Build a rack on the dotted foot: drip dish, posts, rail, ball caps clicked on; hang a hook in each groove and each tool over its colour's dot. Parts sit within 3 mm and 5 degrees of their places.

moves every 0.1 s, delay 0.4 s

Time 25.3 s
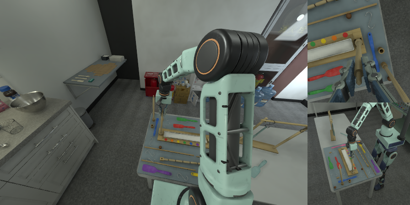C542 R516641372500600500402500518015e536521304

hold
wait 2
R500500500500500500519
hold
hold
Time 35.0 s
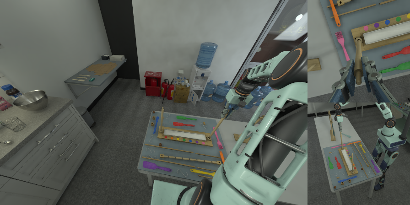C542 R617631362499600500402499517015e575525295

R500500500
hold
hold
hold
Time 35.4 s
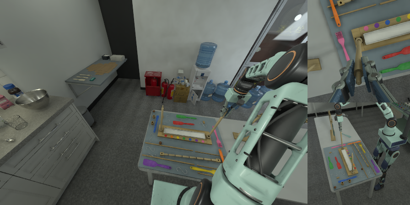C542 R617631365499600500401499517015e576526297

R500502499
R499504499
R499505499
R500505499
R500505500
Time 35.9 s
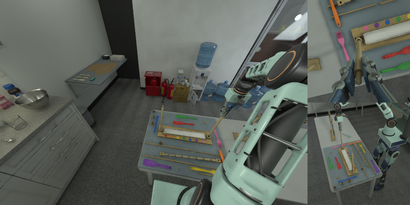C542 R617631365499600500401499517015e576526297

R500505500
R500505500
R500505500
R500505500
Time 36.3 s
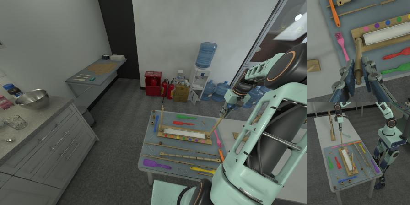C542 R617633364499600500401499517015e576526297

R500505500
R500505500
R500505500
R500505500
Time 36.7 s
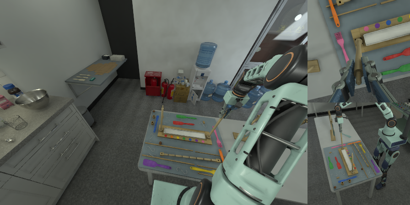C542 R617636364499600500402499517015e576527298

R500505500
R500505500
R500505500
R500505500
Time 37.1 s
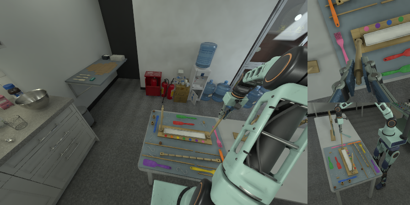C542 R617638364499600500402499517015e577528298

R500505500
R500503500
hold
hold
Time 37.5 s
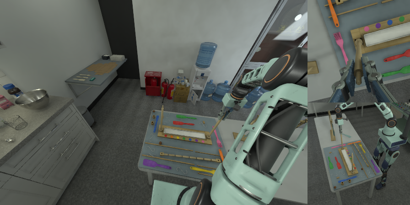C542 R617640364499600500402499517015e577528299

R500501500500500500519
hold
hold
hold
hold
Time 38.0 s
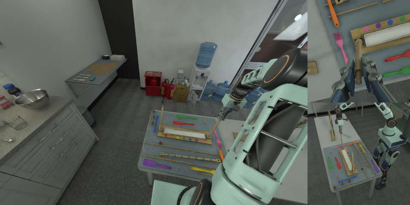C542 R617641365499600500402499517015e578529299

hold
R500494500
R500482500
R500469500
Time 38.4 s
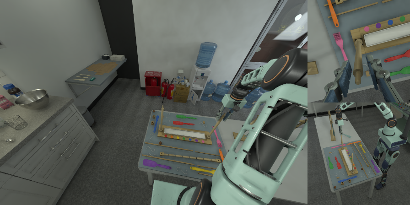C542 R617641364499600500402499517034e578529299

R500460500
R499459493500503500496
R496469477500510500500
R491486463500517500500
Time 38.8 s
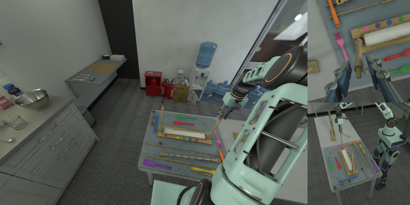C542 R617636364499600500401499517034e577528298

R485505458500523500500
R478522462499526500500
R471536473499526500500
R468543482500525500500
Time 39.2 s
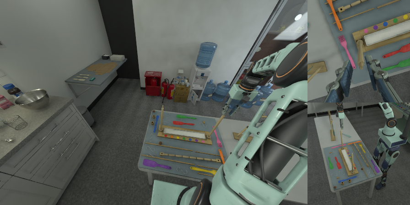C542 R616621358500600501404499527030e572521291

R468544485500524500500
R468544485500524500500
R468545484500525500500
R467545484500525500500
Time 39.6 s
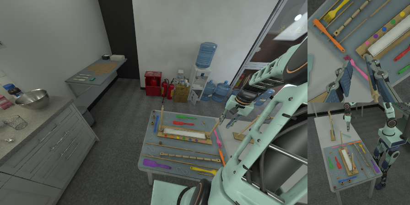C542 R606633343500600501421500562030e564514284

R468544485500524499500
R468544485500524499500
R468544485500524500500
R468544485500524500500
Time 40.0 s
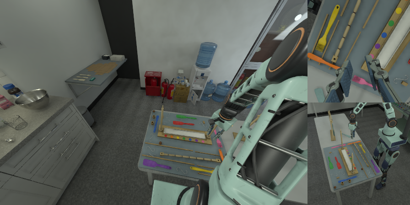C542 R591653336501600500450500586030e561515288

R469542486501523500500
R474535488501520500500
R481526490500515500500
R488515494500508500500
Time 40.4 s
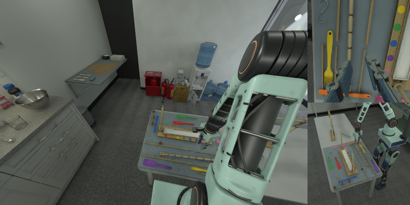C542 R577672329502600499485501599030e558521299

R495506498500503500500
hold
hold
hold
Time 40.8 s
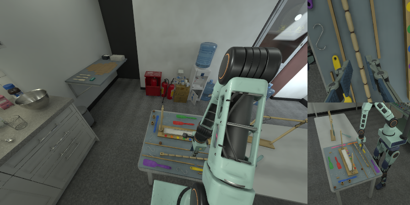C542 R567686324503600499511501599030e556530311

hold
hold
hold
R500511500
R500521500
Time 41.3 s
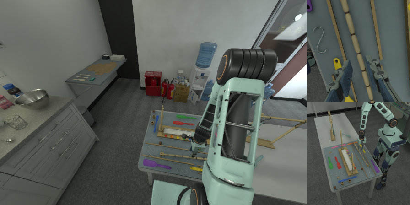C542 R567687324503600499513501599030e556531313

R500528500
R500529500
R500525499
R501519500
R500515500
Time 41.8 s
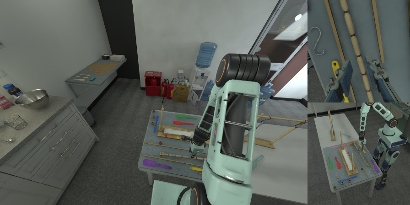C542 R567693324503600499513501599030e558535316

R500512500
R500507500
hold
hold
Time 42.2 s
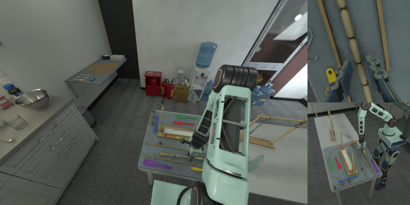C542 R567703324503600499513501599030e564545323

R500500500500500500470
hold
hold
hold
hold
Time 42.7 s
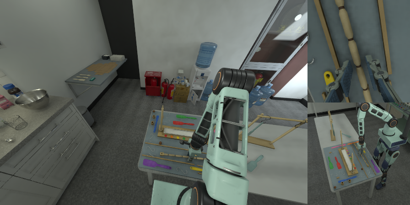C542 R567706324503600499513501599030e565549324

hold
hold
hold
R500488499
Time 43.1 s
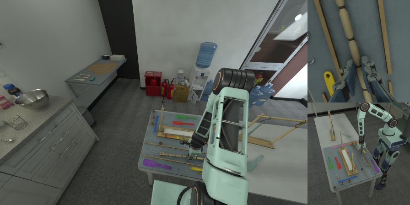C542 R567706324503600499513501599013e565549324

R500475500
R501467502501501500500
R502464506
R503457512
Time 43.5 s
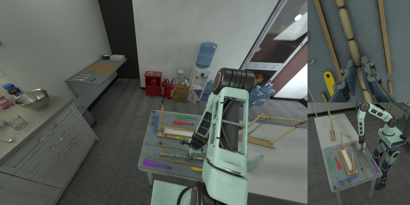C542 R567706324503600499513501599012e565549324

R504451517499500501500
R505448520e475467467
R506448521500501500500e479471467
R507447520500501500500e481475468
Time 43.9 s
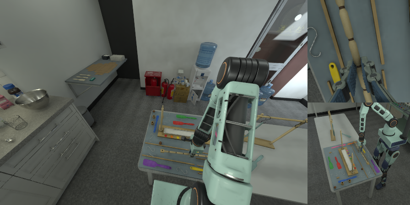C542 R567693325503600500513499599012e560536316

R506447521500501500500e485480470
R506447521
R506447521500501501500
R505447522
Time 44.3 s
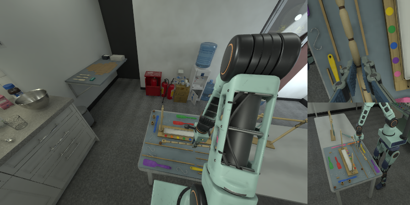C542 R569671333502600500514500599012e549521302

R505449525
R501456532499501500500
R495464541
R490477547500501500500
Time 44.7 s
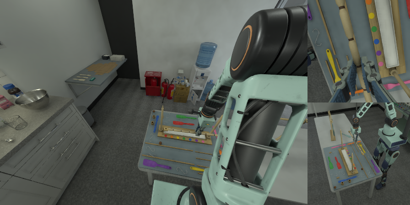C542 R572647342501600501515499599012e544513289

R488487548
R490494538
R493497525
R496498512501500501500
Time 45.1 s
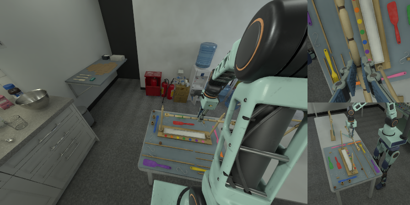C542 R572627356500600500516500599012e543512287

R499499504
hold
hold
hold
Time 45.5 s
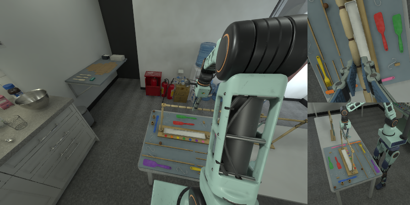C542 R567623372500600499517501599012e542517297

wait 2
R500501500
R500503500
R500505500
R500505500
R499505500
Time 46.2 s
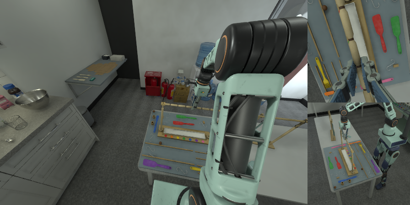C542 R567623373499600500517500599012e542517297

R499506500
R500506500
R500505500
R500505500
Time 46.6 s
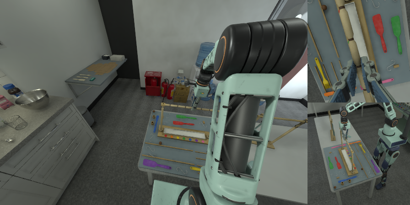C542 R567625373499600500517500599012e542518298

R500505500
R500505500
R500505500
R500505499
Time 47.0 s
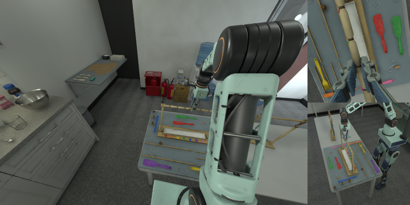C542 R567627373499600500517500599012e542518299

R501505499
R501505500
R500505500
R500504500
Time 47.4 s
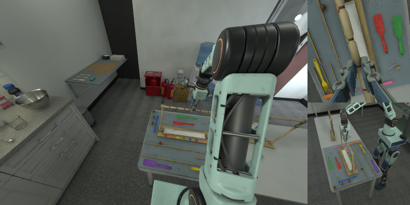C542 R567630373499600500517500599012e542519300

R500502500
hold
hold
R500501500500500500518
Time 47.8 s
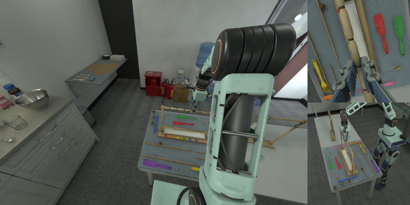C542 R567632373499600500517500599012e542519301

hold
R500501500
hold
R500493500
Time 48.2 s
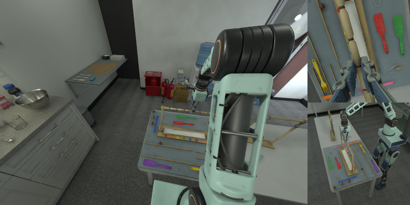C542 R567632373499600500517500599013e542520301

R500480499
R498472488501495500508
R495472471502487499500
R489484461503480498500
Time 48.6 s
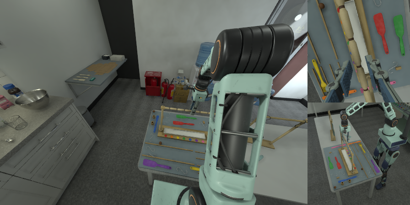C542 R567632373499600500517500599031e542520301

R480503462503475498500
R474523473502473497500
R470539486502474496500
R467547493502475496500
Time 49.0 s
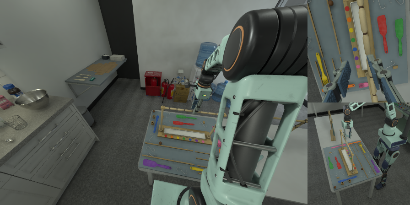C542 R565621364500600503504497600039e541514291

R466549495502476496500
R467548496503476496500
R467549495503476496500
R467548495503476496500
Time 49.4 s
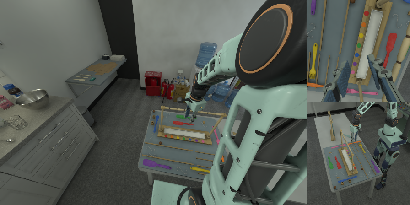C542 R554634354503600508464494593039e540509280

R466548495503476496500
R466548495503476496500
R467548495503476496500
R468547495503476496500
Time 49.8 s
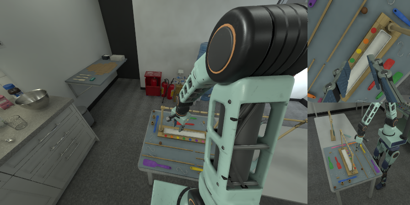C542 R539655352506599514433494574039e535514290

R469546495503477496500
R474538497502481497500
R481527497502486498500
R489515498501492499500
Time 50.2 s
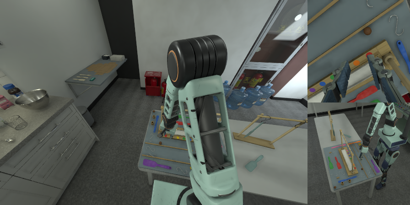C542 R525677350507598520410497544039e521524304

R496506499
R499501501500499500500
hold
hold
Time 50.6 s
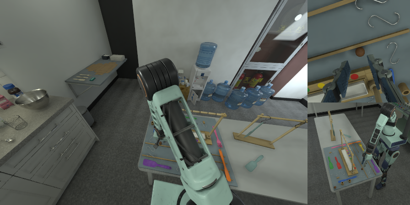C542 R515691348505597525402500519039e503538312

hold
hold
hold
R501511502500500500493
R501522505
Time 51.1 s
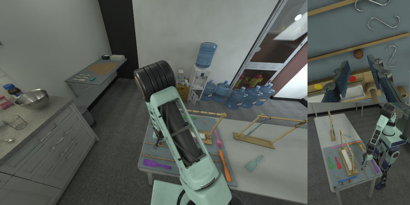C542 R514692348505597525402501518039e502540312

R501525505
R501521505
R501517503
R500514503
R500508502
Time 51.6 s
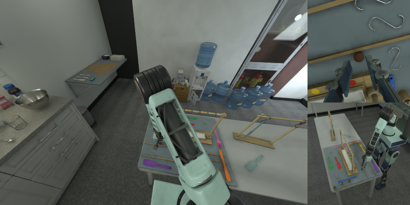C542 R515698350505597525402501518031e501544315

hold
hold
R500500499500500500469
hold
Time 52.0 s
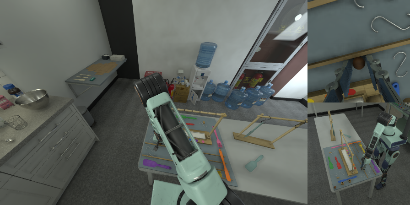C542 R515705351505597525402501518031e499552320

hold
hold
hold
hold
hold
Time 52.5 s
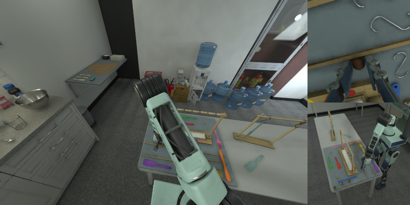C542 R515706351505597525402501518024e499553320

hold
R500487501
R500473501
R501460504500499501500
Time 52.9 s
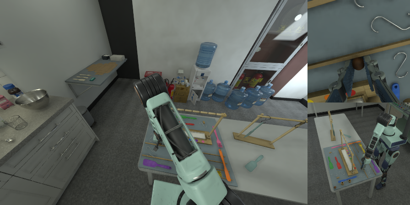C542 R515706351505597525402501518023e499553320

R501453506500497500500
R501447508500496500500
R502443509500496500500
R502441510499495500500
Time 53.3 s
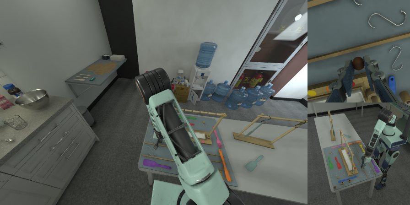C542 R515698351505597525402500517023e501547317

R502440511499495500500
R501440511500495500500
R501440510500495500500
R501441511500495500500
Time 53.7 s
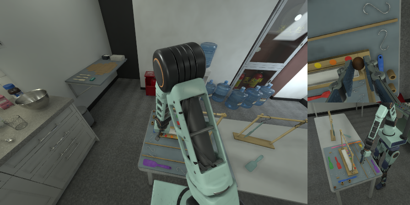C542 R515674355503597526401500512023e514528306

R501441511499495500500
R501441513499495500500
R501445517500495500500
R501461531500495501500
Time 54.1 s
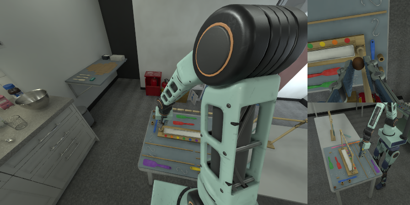C542 R516647359501597526400500504023e530514290

R501478543500496501500
R501493541500497500500
R501499530501497500500
R500500514
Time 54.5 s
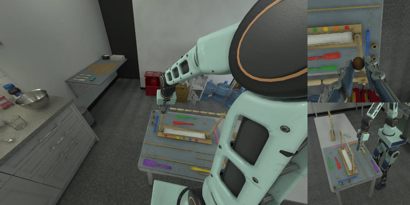C542 R517623366499597526400500496023e536508277

R500500504501500500500
hold
hold
hold
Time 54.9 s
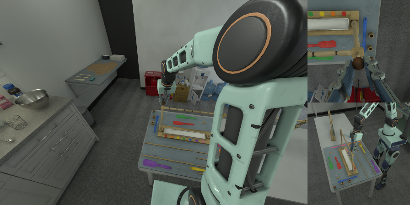C542 R517619381497597525400499491023e537512287

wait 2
R499505500
R500510499
R500511500
R500508500
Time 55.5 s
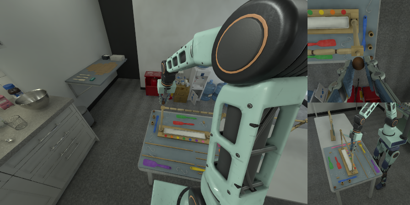C542 R517619381497597526400499491023e537512287

R500507500
R500507500
R500507500
R500506500
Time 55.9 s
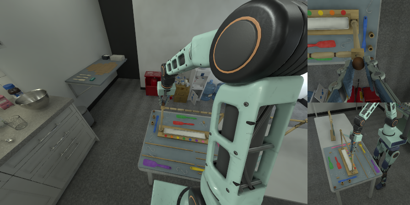C542 R517623381497597525400499491023e536513289

R500504500
hold
hold
R500500500
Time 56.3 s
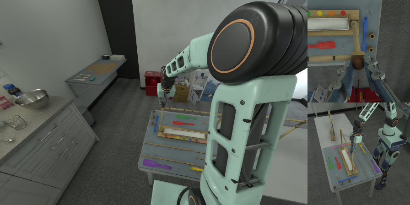C542 R517626381497597526400499492023e536513290

hold
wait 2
R500501500500500500510
R500501501500500500507
hold
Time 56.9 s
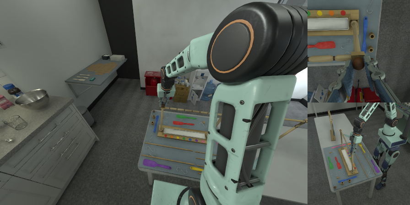C542 R517626381497597526400499492023e536514290

hold
R500499499
R500495498499500500500
R500489497496500500500
